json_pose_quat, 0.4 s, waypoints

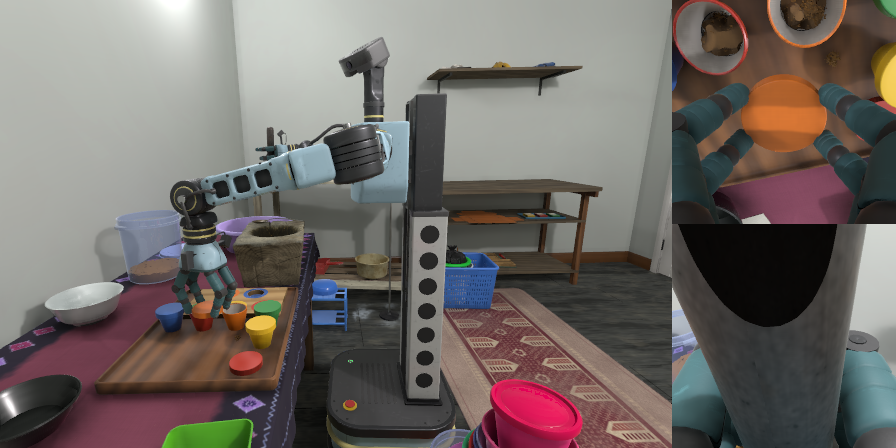R 525 -321 1076, 95 31 -5, 31 -95 0, 0, tips 19 12 115, 19 -17 84, -19 -20 80, -19 10 103. L 415 494 798, 1 0 -100, -97 25 0, 43, tips 19 30 131, 19 -30 131, -19 -30 131, -19 30 131. Base. Camera 118 1118 1106, 5 -97 -22, -100 -5 -2
{"right": {"position": [0.525, -0.321, 1.076], "rotation": [0.108, -0.715, -0.114, -0.682], "gripper": 0.000, "thumb": [0.019, 0.012, 0.115], "index": [0.019, -0.017, 0.084], "middle": [-0.019, -0.020, 0.080], "ring": [-0.019, 0.010, 0.103]}, "left": {"position": [0.415, 0.494, 0.798], "rotation": [0.003, -0.612, 0.791, 0.000], "gripper": 0.043, "thumb": [0.019, 0.030, 0.131], "index": [0.019, -0.030, 0.131], "middle": [-0.019, -0.030, 0.131], "ring": [-0.019, 0.030, 0.131]}, "base": [0.000, 0.000, 0.000]}

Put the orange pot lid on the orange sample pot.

{"right": {"position": [0.524, -0.320, 1.078], "rotation": [0.105, -0.724, -0.116, -0.672], "thumb": [0.019, 0.025, 0.104], "index": [0.019, -0.021, 0.085], "middle": [-0.019, -0.023, 0.084], "ring": [-0.019, 0.018, 0.092]}, "left": {"position": [0.392, 0.452, 0.809], "rotation": [0.000, -0.380, 0.925, 0.001], "gripper": 0.029, "thumb": [0.019, 0.021, 0.129], "index": [0.019, -0.017, 0.128], "middle": [-0.019, -0.016, 0.128], "ring": [-0.019, 0.017, 0.128]}}
